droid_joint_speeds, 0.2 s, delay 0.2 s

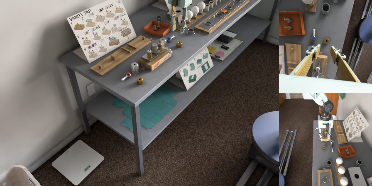R joints -17 44 96 1 40 -74, 818 242 948, 1 1 -100, -100 0 -1, 50. Torso joints 152. Base. Camera -37 1519 1842, 50 -52 -69, -75 -66 -5

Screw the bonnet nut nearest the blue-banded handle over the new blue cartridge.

[0.02, 0.11, 0.05, 0.00, -0.16, -0.02, 0.72, 0.000, 0.000, 0.000, 0.00]
